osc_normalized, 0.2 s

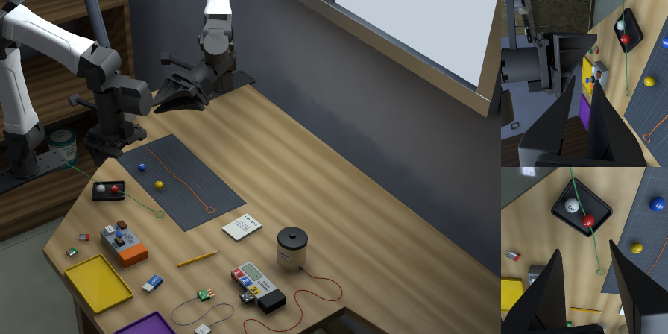R 255 -185 107, 9 2 -100, -27 96 0, 50. L 244 -35 175, 7 -91 -41, 16 41 -90, 20. Camera 1574 -878 1244, -59 51 -62, 64 77 2

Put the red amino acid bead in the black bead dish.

done
